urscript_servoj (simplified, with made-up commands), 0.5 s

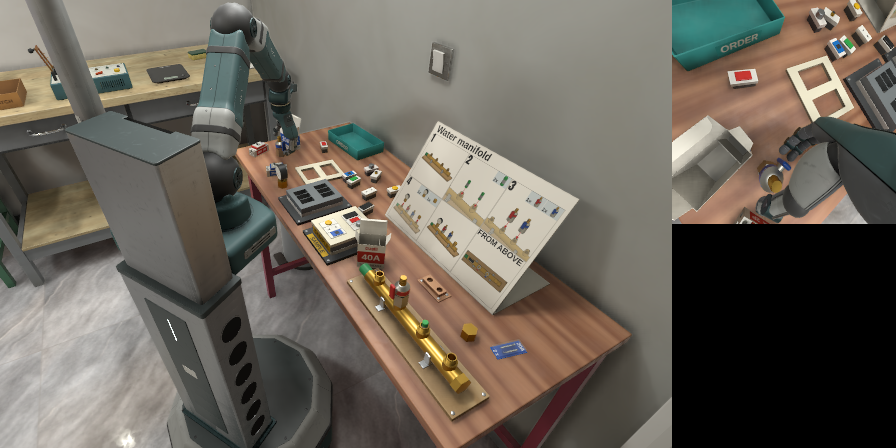R joints -21 36 96 47 126, 564 216 59, 15 58 -80, -21 -77 -60, 62, tips 15 9 125, 21 85 125, 4 85 125. Torso joints 591. Base. Camera -452 -621 721, 67 40 -62, 51 -86 -1
servoj([-0.3712, 0.6309, 1.6842, 0.8288, 2.2007])
rq_move(91)
set_thumb([0.015, 0.009, 0.125])
set_index([0.021, 0.085, 0.125])
set_middle([0.004, 0.085, 0.125])
set_torso([0.591])
set_base([0.000, 0.000, 0.0000])

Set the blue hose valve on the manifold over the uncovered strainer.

servoj([-0.3725, 0.6592, 1.6817, 0.8022, 2.1937])
set_base([0.000, 0.000, -0.0002])
